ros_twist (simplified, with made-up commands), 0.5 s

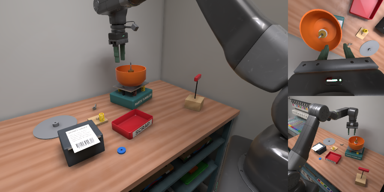R 710 -226 250, 0 0 -100, -25 97 0, 48. Base. Camera 183 348 402, 50 -76 -42, -83 -56 0

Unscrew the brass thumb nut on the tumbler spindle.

twist: {linear: {x: -0.033, y: -0.115, z: 0.005}, angular: {x: 0.00, y: 0.00, z: -0.62}}
gripper: {position: 0.048}
cmd_vel: {linear: {x: 0.000, y: 0.000}, angular: {z: 0.000}}
